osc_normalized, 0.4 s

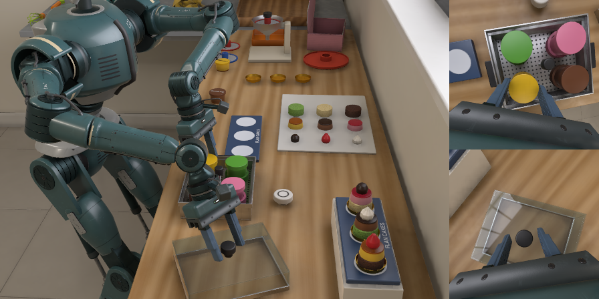R 635 -402 72, 42 -15 -89, -33 -94 0, 54. L 437 -110 78, 25 -1 -97, -5 -100 0, 57. Base. Camera 1038 -1208 838, -38 77 -51, 90 43 -4

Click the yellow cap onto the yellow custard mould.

[0.000, 0.000, 0.000, 0.000, 0.000, 0.000, 0.02, -0.008, 0.011, -0.108, 0.020, 0.042, 0.001, 0.14, 0.000, 0.000, 0.000]
